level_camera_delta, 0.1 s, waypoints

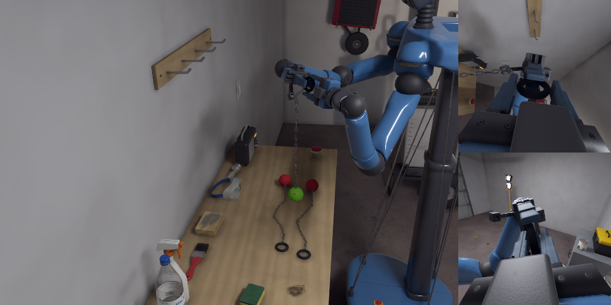R 254 472 1470, 27 0 -96, -93 -25 -27, 22. L 258 472 1457, -46 -6 88, 26 -96 7, 58. Camera 1180, -3 44 90, 100 6 0

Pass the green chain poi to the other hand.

R500500500500501501533 L500500500499500498490
